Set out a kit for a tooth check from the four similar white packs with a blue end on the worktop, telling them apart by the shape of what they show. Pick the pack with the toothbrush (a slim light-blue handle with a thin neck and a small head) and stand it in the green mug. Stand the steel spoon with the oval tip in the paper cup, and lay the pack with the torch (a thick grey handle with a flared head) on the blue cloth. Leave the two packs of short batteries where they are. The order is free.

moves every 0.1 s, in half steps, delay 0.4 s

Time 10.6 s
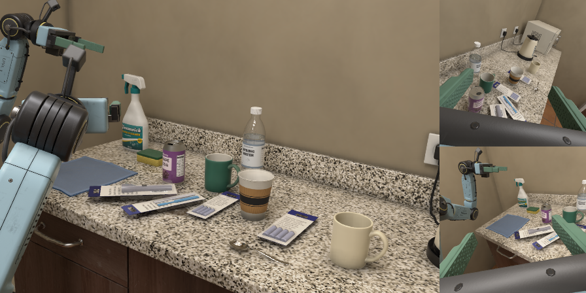C516 R446540436486510599599497514110e425595347 L419527556596521484485492401110e340585566

hold
L505516497501498504500
L513540491500498513500
L524566484500496521500
L531584480500494527497
L534594479501492532500
L534598479500492534500
L532598478500492534500
L532596478503490532497
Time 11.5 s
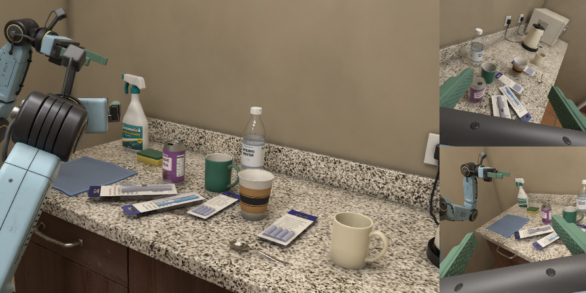C516 R446540436486510599599497514110e425595347 L422537554594532486489490401107e338586565

L531596480503490532500
L531594480503490532500
L529590480501492530500
L527582481502492528500
L524582484502490528500e542462519
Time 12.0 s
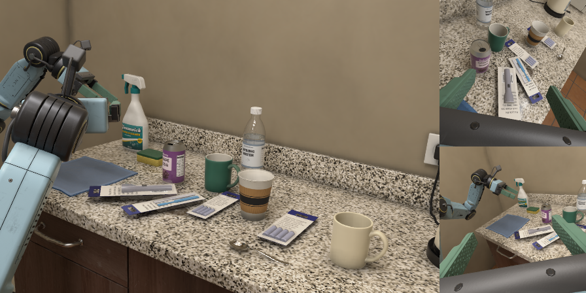C516 R446540436486510599599497514110e425595347 L432563548581559494501490401104e335583567

L526584485502490528497e563518499
L529586482502490528500e577554482
L527582479502492526500
L523572480503492524500
L517556484502494520500
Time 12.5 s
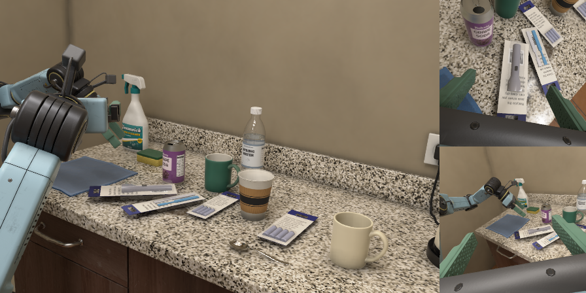C516 R446540436486510599599497514110e425595347 L439585543563577502511493401104e341570573

L511538491502496513500
L506520495
hold
L500500500500500500500
hold
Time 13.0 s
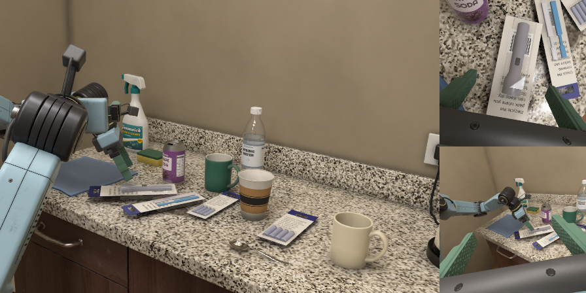C516 R446540436486510599599497514110e425595347 L446606538543590508520499402101e359583567

L502504501
L512518502
L520534502
L524542503
L522542503
L518538503501500498500
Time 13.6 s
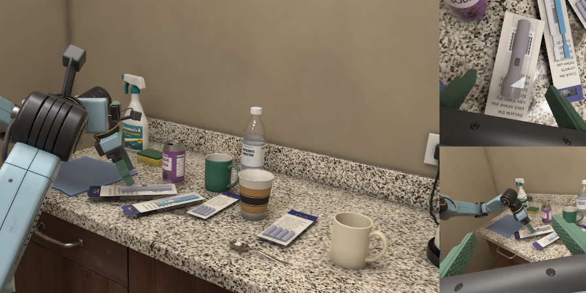C516 R446540436486510599599497514110e425595347 L447608538542591509521500402101e361584566

L513530504
L508516502
hold
L500500500
hold
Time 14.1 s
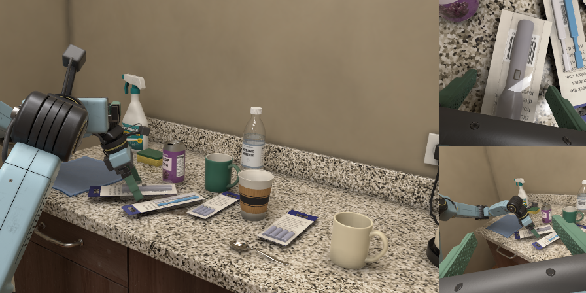C516 R446540436486510599599497514110e425595347 L453618539542590509521500402101e363588563

L500500500500500500493
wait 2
L500500500500500500493
hold
L500500500500500500493
hold
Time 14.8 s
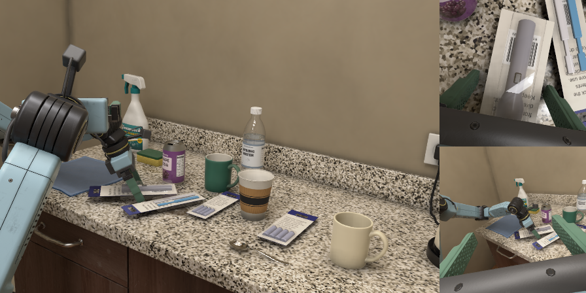C516 R446540436486510599599497514110e425595347 L453620539542590509521500402094e363589562

L500500500500500500493
hold
L500500500500500500493
hold
hold
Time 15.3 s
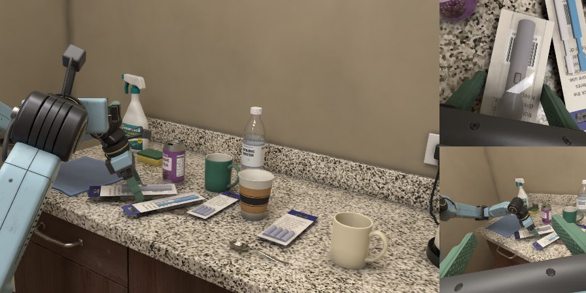C516 R446540436486510599599497514110e425595347 L453620539542590509521500402080e363589562

L498494499
L498474499500500500493
L495452503
L479438512
L458440527
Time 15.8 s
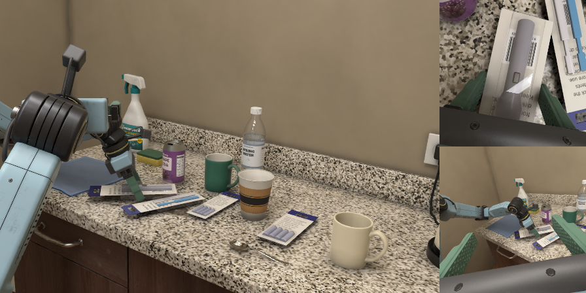C516 R446540436486510599599497514110e425595347 L453620539542590509521500402072e363589562

L438464544
L432490552
L439500548e416444528
L450500539e432436523
L456502535e440430519
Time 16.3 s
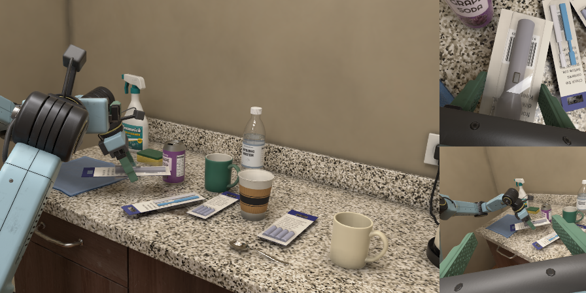C516 R446540436486510599599497514110e425595347 L447607543542590509521500402072e361583567

L457500531e444458506
L457500531e448516486
L456502535e447546475
L452502540e447550469
L439500548
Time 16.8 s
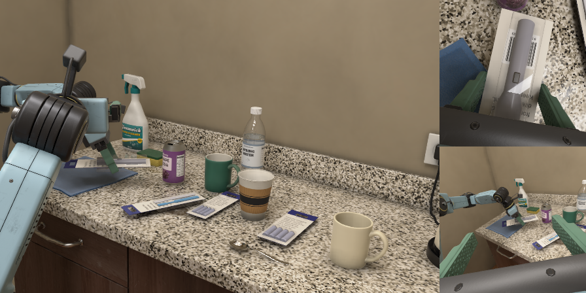C516 R446540436486510599599497514110e425595347 L432607555542590509520500402072e340566574

L431500554
L431502554
L442502547
L455502536
L470502524
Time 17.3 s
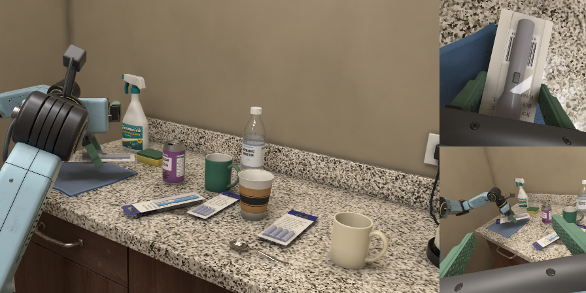C516 R446540436486510599599497514110e425595347 L418607566542590508520500402072e324575568

L486500510
hold
hold
L500500500
L500504500
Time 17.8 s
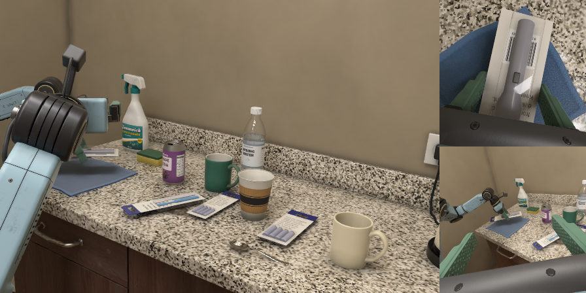C516 R446540436486510599599497514110e425595347 L405607575542590509520500402072e313582559

L499520502
L497534501
L497538501
L497536501
L500532500
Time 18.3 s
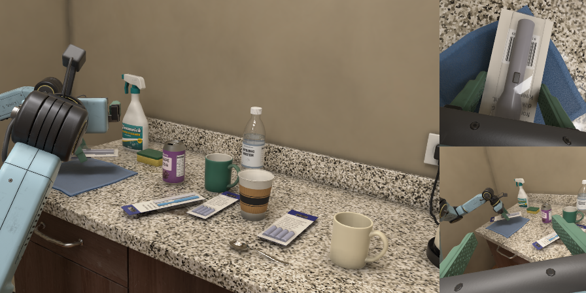C516 R446540436486510599599497514110e425595347 L405608575542590509520500402072e313583558

L500524500500500500528
hold
L500502500
hold
hold
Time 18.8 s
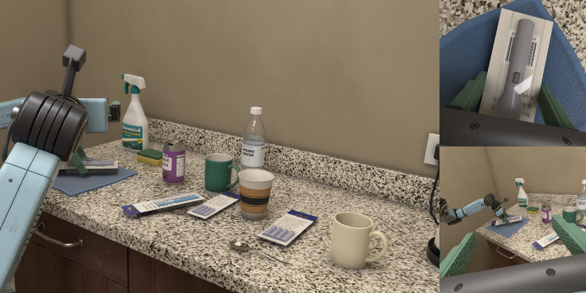C516 R446540436486510599599497514110e425595347 L405618576542590509521500402072e311585556

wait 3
L496472499
L492442498
L497420489496498499500
L511416476491496495497
L545438457485492489500
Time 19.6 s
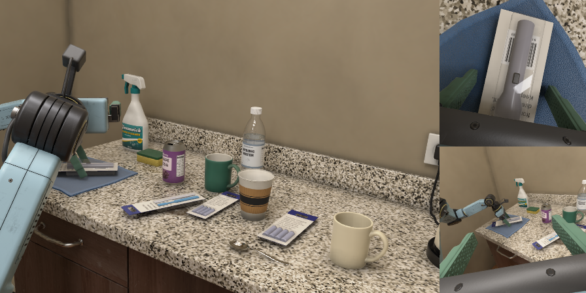C516 R446540436486510599599497514110e425595347 L405618576542590509521500402100e311586555

L573470441478488485495
L584488432476488484500
L584494430479488487500e548478534
L584498430482488490500
L582500431487488494495
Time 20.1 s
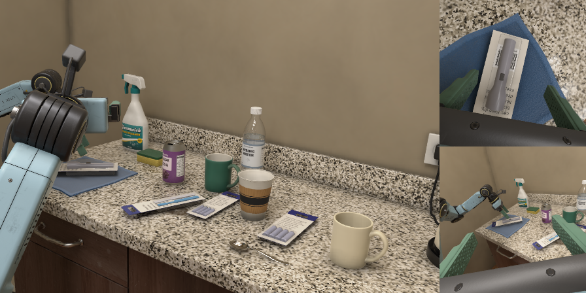C516 R446540436486510599599497514110e425595347 L408600570546589505524493403097e315582560

L565504445492490500500e562428544
L546506460496492501500e550430534
L537506468497494501500e552474516
L540506466497494501500e562536494
L548508458500492506500e587582475
